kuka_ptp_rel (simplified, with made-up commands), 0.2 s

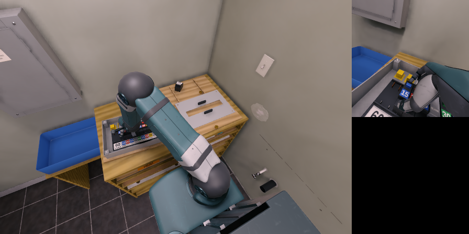R joints -25 51 111 -26 38, 574 274 91, 4 43 -90, 100 -8 1, 36, tips 16 11 124, 15 82 125, 6 44 73. Torso joints 748. Base. Head -24 54. Camera 6 143 870, 54 -24 -81, -41 -91 0

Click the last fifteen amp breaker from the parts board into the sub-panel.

PTP_REL {A1 0.04, A2 0.03, A3 0.09, A4 -0.12, A5 -0.03}
GRIP(39.3)
SET_thumb({thumb_x -1.0, thumb_y 0.1, thumb_z 0.1})
